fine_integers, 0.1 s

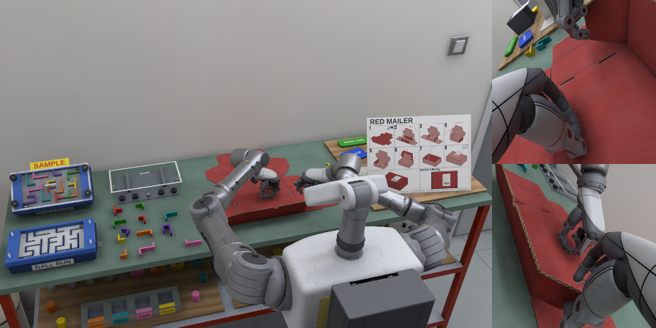R 671 -159 49, 16 10 -98, 69 70 18, 18, tips 16 26 123, 17 74 124, 7 47 80, -11 44 71. L 756 -36 2, 0 0 -100, -19 98 0, 0, tips 19 -44 119, 21 -54 119, 7 -48 68, -11 -47 60. Base. Camera -761 495 1274, 79 -23 -57, -27 -96 1
67141,-15877,4926,11503,27976,2305,1788,1563,2624,12274,1735,7377,12383,663,4686,7998,-1126,4372,7134,75588,-3647,165,-2981,31244,3,0,1888,-4379,11864,2066,-5353,11920,726,-4825,6769,-1124,-4696,6023,0,0,0

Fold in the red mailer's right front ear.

68215,-13771,5439,9267,28804,2373,1595,1565,2834,12172,1723,7370,12376,656,4696,7949,-1128,4371,7141,75411,-3492,-1475,-2978,31283,-27,0,1975,-6128,11258,2348,-3826,11089,723,-4776,6808,-1123,-4636,6014,14,-7,0
